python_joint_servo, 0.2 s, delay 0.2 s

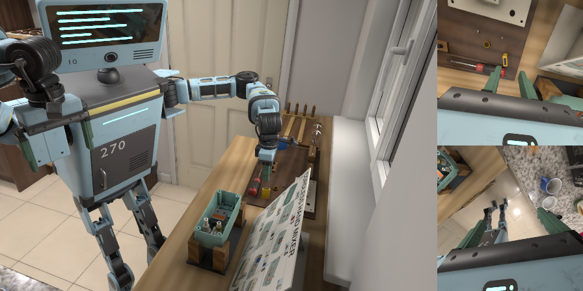R joints 11 138 34 111 143 -91 39, 328 -281 417, 0 0 -100, 0 -100 0, 110. L joints 114 54 -102 99 -89 83 68, 502 316 132, 6 3 -100, 38 -92 -1, 38. Torso joints 482. Base. Camera 940 -471 760, -56 66 -50, 75 66 2
right.servo_j([0.190, 2.409, 0.599, 1.946, 2.499, -1.581, 0.687])
right.gripper.move(0.110)
left.servo_j([1.997, 0.940, -1.780, 1.732, -1.562, 1.450, 1.181])
left.gripper.move(0.038)
torso.move(0.482)
base.move(0.000, 0.000, 0.000)

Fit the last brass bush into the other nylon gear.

right.servo_j([0.187, 2.409, 0.598, 1.945, 2.499, -1.580, 0.686])
left.servo_j([1.901, 1.043, -1.839, 1.621, -1.567, 1.349, 1.086])
